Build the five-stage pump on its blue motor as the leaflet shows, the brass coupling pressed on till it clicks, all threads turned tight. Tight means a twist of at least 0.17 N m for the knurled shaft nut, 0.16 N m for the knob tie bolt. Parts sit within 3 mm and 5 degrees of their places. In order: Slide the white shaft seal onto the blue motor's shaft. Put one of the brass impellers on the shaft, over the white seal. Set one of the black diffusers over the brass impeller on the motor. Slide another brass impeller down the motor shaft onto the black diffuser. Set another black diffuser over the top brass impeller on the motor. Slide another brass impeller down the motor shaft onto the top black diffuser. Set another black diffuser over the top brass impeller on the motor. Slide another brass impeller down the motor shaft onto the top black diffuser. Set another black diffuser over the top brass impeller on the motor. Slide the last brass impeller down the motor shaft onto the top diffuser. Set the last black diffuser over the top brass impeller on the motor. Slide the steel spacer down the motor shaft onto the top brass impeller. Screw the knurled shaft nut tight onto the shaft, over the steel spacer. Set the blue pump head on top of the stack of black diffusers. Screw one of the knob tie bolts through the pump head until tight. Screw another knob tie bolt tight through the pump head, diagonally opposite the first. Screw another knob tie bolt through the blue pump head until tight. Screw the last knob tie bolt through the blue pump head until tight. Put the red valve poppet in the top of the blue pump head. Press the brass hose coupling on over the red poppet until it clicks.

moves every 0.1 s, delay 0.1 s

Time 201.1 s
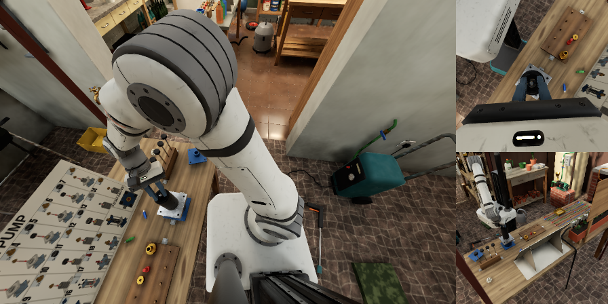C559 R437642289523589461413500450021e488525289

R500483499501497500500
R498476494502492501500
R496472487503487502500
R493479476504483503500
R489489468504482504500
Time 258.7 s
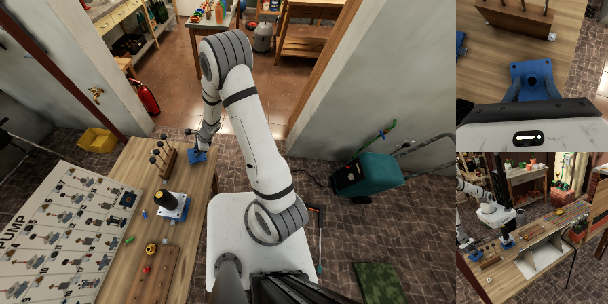C559 R453685362456589490479500598048e497546337

R500504500
hold
R500500500
hold
R500500500500500500460
R500500500500500500460
R500500500500500500460
hold
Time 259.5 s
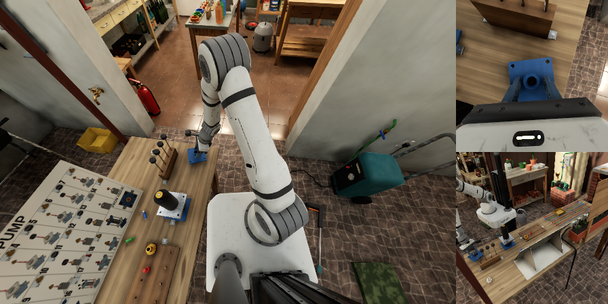C559 R453687362456589490479500598042e497547338

R500500500500500500462
hold
R500499500
R500498500
R500496500
R500495499
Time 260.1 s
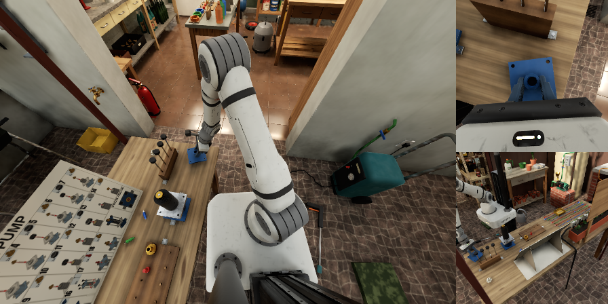C559 R453686362456589490479500598031e497547338

R500494499
hold
hold
R501498500
hold
hold
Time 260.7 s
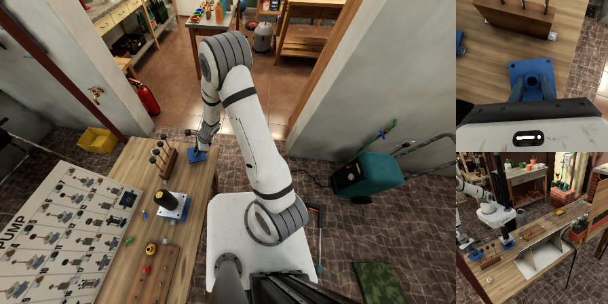C559 R453685362456589490479500598031e497546337

R500498500
R500496500
R500493500
R500490500
R500489500
R501489499
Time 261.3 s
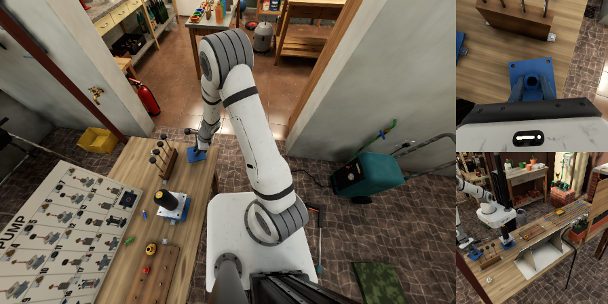C559 R453682362456589490479500598031e499543335

R501489499
R501491500
hold
R500498500
hold
